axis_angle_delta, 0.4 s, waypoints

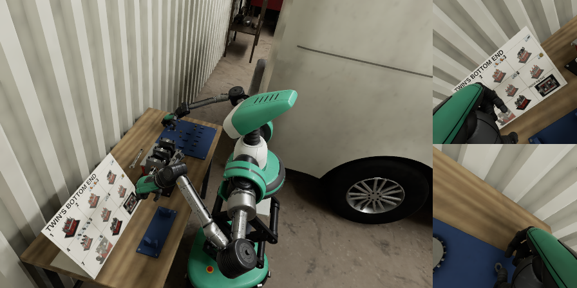R 586 -421 16, 0 0 -100, 99 -17 0, 9, tips 18 29 106, 18 64 108, 7 43 74, -10 40 66, -21 39 59. L 381 340 282, 0 1 -100, -100 1 0, 22, tips 15 -21 124, 15 -73 125, 6 -43 74, -10 -40 66, -21 -39 60. Base. Camera 96 935 1112, 9 -77 -63, -96 -23 14

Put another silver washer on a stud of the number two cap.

right position: 0.0 0.1 -2.2; gripper: 0.9; thumb: 0.0 0.0 0.0; index: 0.0 -0.1 0.0; middle: 0.0 0.0 0.0; ring: 0.0 0.0 0.0; little: 0.0 0.0 -0.1
left position: 0.0 0.0 0.0; thumb: 0.0 0.0 0.0; index: 0.0 0.0 0.0; middle: 0.0 0.0 -0.1; ring: 0.0 0.0 0.0; little: 0.0 0.0 0.0
base: 0.0 0.0 0.0
